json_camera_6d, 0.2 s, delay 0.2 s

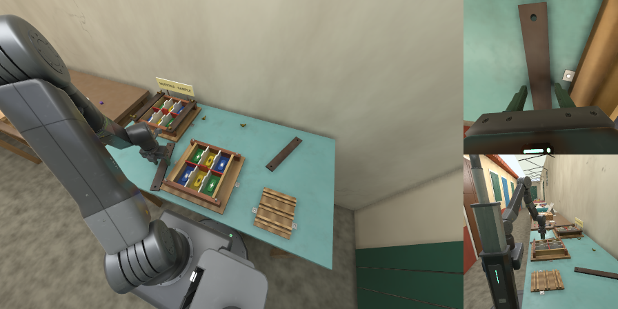R -354 42 796, 0 56 83, 100 6 -4, 56. Base. Head -68 56. Camera 710, 0 -56 -83
{"arm": {"position": [-0.354, 0.042, 0.796], "rotation": [0.069, -0.826, 0.560, 0.998, 0.056, -0.040], "gripper": 0.056}, "base": [0.000, 0.000, 0.000], "head": [-1.193, 0.979]}

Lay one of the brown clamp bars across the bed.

{"arm": {"position": [-0.355, 0.048, 0.805], "rotation": [0.069, -0.826, 0.559, 0.998, 0.056, -0.040], "gripper": 0.056}, "base": [0.000, 0.000, 0.000], "head": [-1.191, 0.978]}
